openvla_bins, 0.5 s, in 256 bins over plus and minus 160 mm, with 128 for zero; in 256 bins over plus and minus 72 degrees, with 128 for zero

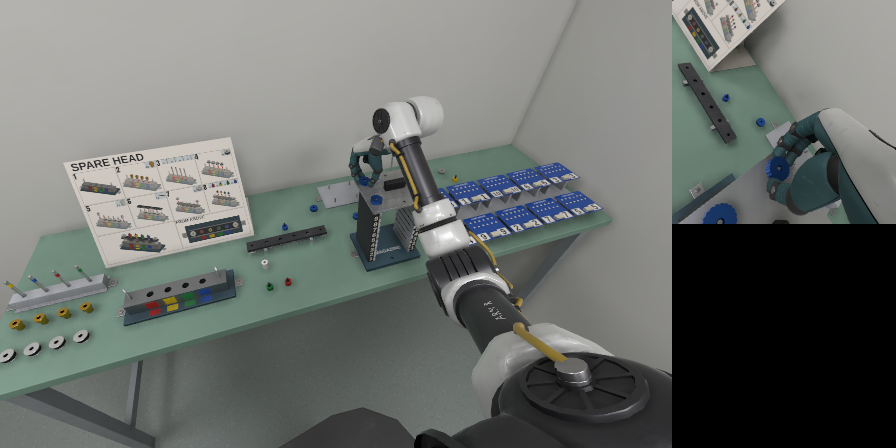R 74 -114 772, -1 70 71, -71 -50 49, 21, tips 15 28 124, 23 65 125, 6 63 125, -10 41 65, -21 39 59. Base. Head -28 45. Camera 713, 0 -70 -71

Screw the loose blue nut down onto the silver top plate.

128 128 128 128 158 158 9 129 136 122 128 123 126 127 124 126 128 128 125 128 128 126 128 128 128 128 128
